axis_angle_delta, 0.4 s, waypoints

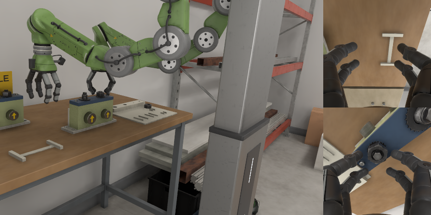R 525 45 142, 3 -3 -100, 63 77 0, 48, tips 18 -32 146, 18 32 146, -18 25 146, -18 -25 146. L 487 352 164, -1 0 -100, -100 -1 1, 70, tips 18 43 146, 18 -43 146, -18 -43 146, -18 43 147. Base. Camera -428 957 426, 54 -80 -25, -81 -58 9

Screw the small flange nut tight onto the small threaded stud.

right position: 0.3 1.5 0.0; rotation: 0.00 -0.01 1.00 52.7; gripper: 4.3; thumb: 0.0 0.2 0.0; index: 0.0 -0.3 0.0; middle: 0.0 0.4 0.1; ring: 0.0 -0.4 0.0
left gripper: 7.0; thumb: 0.0 0.0 0.0; middle: 0.0 0.0 0.0; ring: 0.0 0.1 0.0
base: 0.0 0.0 0.0
